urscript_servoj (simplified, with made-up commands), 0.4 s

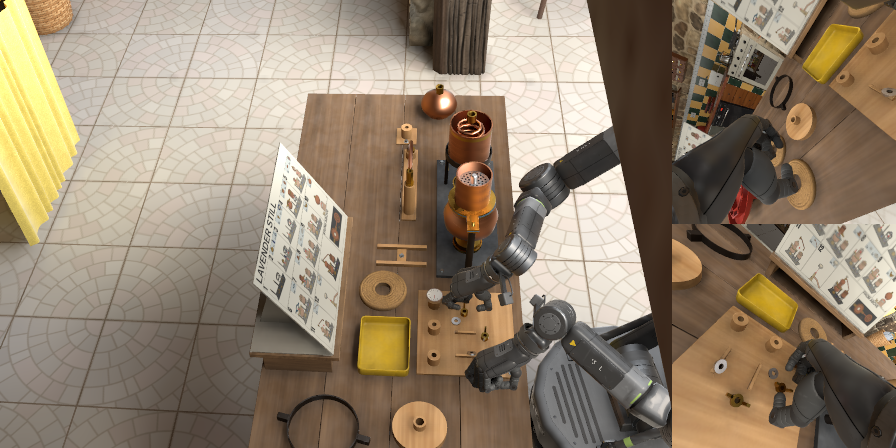R joints 52 4 -60 86 13 -98 71, 511 25 60, -8 1 -100, 97 -24 -8, 22, tips 16 20 107, 17 71 108, 7 44 74, -10 40 66, -21 39 59. L joints 56 52 -53 112 34 -84 32, 518 289 146, 6 34 -94, -99 17 0, 14, tips 17 -27 106, 18 -68 108, 6 -44 74, -10 -40 66, -22 -39 60. Torso joints 276. Base. Camera 830 1100 1636, -1 -66 -75, -99 8 -5
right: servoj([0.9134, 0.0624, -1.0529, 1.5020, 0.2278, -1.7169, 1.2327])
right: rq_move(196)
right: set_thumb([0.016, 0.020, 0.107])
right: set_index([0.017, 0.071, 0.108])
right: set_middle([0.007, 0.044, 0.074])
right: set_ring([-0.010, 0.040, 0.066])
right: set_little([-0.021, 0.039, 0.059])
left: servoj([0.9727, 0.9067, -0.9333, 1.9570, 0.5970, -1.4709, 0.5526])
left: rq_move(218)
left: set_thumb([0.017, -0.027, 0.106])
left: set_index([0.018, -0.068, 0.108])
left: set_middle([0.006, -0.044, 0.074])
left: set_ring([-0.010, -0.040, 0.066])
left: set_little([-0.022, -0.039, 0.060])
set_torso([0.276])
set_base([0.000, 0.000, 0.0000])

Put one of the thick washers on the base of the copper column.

right: servoj([0.9158, -0.0168, -1.0683, 1.3444, 0.0944, -1.7122, 1.3867])
right: rq_move(208)
right: set_thumb([0.016, 0.023, 0.106])
right: set_index([0.017, 0.068, 0.108])
right: set_ring([-0.010, 0.041, 0.066])
left: servoj([0.9736, 0.9047, -0.9341, 1.9575, 0.5960, -1.4733, 0.5533])
left: set_thumb([0.017, -0.026, 0.106])
left: set_ring([-0.010, -0.041, 0.066])
left: set_little([-0.021, -0.039, 0.060])
set_base([0.000, 0.000, 0.0002])
